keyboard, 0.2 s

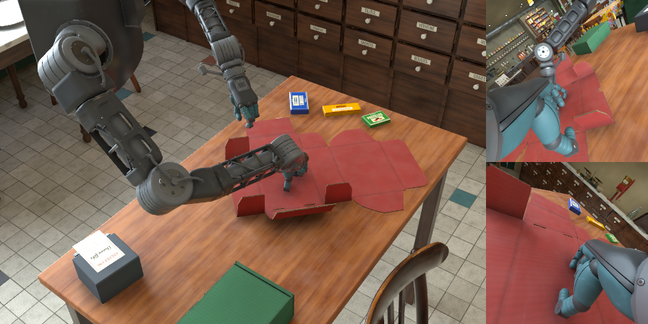R 89 1115 1221, 2 100 1, 34 -2 94, 27, tips 16 18 106, 16 76 108, 6 44 74, -10 40 66. L -42 1008 1354, 8 98 -16, -42 17 89, 28, tips 16 -17 107, 16 -77 107, 6 -44 74, -10 -40 66. Base. Camera 1914, -3 65 76, 100 5 0

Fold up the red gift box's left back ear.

R> z6 thumb -2 -1 1 L> d39 f7 w15 q2
